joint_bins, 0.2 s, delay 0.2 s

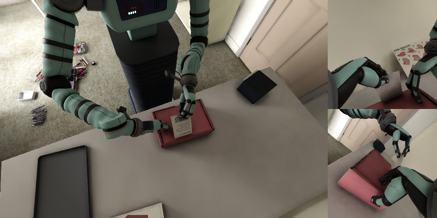R joints 40 41 -36 93 103 -69 -25, 488 -100 876, 5 21 -98, 22 95 21, 42, tips 12 12 104, 18 67 106, 3 67 105. L joints 17 9 -32 116 -1 -49 65, 493 -6 960, 54 -53 -65, -79 -5 -61, 0, tips 13 -36 104, 19 -44 105, 3 -45 105. Torso joints 271. Base. Camera 656 -141 1473, -38 15 -91, 36 93 0

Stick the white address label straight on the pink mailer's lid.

128 128 128 128 128 128 128 135 128 128 128 128 128 128 128 128 128 123 134 120 129 113 132 142 0 128 128 128 128 128 128 128 128 128 128 128 128 128
